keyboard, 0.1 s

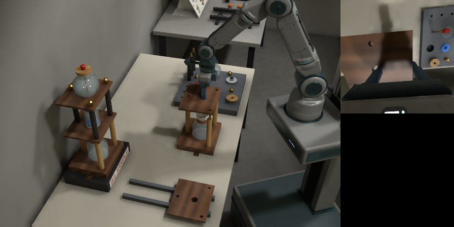R 138 1124 1489, 0 100 1, 27 -1 96, 78. Base. Camera 1325, -1 64 77, 100 2 0

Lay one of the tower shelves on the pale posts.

> f1 x10
